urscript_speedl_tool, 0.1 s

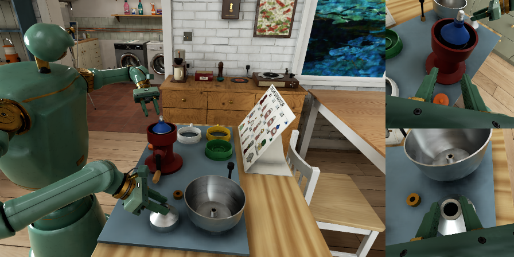R -83 513 502, 73 66 17, 22 0 -98, 35. L -175 394 925, 34 60 -72, -90 0 -43, 41. Base. Camera 593, 0 45 89, 100 -1 0

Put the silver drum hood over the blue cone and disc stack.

speedl(in_tool([0.086, -0.047, -0.066, 0.03, -0.01, -0.02]), a=5) # right
rq_move(194) # right
speedl(in_tool([0.000, 0.000, 0.000, 0.00, 0.00, 0.00]), a=5) # left
rq_move(161) # left
set_base([0.000, 0.000, 0.00])
